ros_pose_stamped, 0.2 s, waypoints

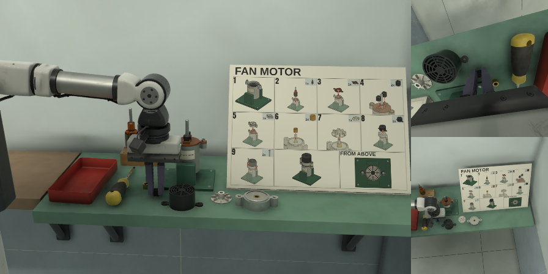R 611 -262 20, 0 0 -100, 1 100 0, 11. Camera -285 -422 472, 94 5 -34, 6 -100 0
pose: {position: {x: 0.6107, y: -0.2622, z: 0.0203}, orientation: {x: -0.004, y: -1.000, z: -0.002, w: 0.000}}
gripper: {position: 0.0112}

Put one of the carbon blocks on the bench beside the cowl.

pose: {position: {x: 0.6107, y: -0.2622, z: 0.0183}, orientation: {x: -0.002, y: -1.000, z: -0.003, w: 0.001}}
gripper: {position: 0.0242}
